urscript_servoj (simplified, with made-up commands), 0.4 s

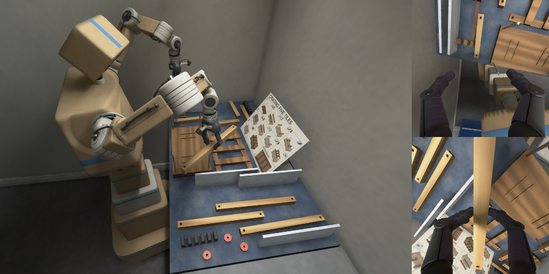R joints 134 22 -126 104 -69 29 48, 404 -255 212, 5 -12 -99, -44 89 -13, 19, tips 0 -17 145, 0 19 146. L joints 142 19 -121 98 -72 45 -107, 384 203 292, 0 0 -100, 0 -100 0, 100, tips 0 59 146, 0 -58 147. Torso joints 479. Base. Camera 131 -798 821, 30 67 -68, 92 -39 2
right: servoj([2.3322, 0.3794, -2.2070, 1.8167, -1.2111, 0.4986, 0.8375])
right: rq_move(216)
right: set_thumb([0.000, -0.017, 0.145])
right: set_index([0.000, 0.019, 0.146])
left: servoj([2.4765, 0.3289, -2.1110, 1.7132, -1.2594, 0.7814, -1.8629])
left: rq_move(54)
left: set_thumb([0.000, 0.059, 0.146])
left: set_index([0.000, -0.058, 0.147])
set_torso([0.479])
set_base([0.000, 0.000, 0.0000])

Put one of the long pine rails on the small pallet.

right: servoj([2.2755, 0.0891, -2.1393, 1.5963, -1.1164, 0.5671, 0.4390])
right: rq_move(246)
right: set_thumb([0.000, 0.009, 0.132])
right: set_index([0.000, -0.018, 0.125])
left: servoj([2.4764, 0.3301, -2.1106, 1.7143, -1.2590, 0.7810, -1.8623])
left: rq_move(53)
set_base([0.000, 0.000, 0.0002])
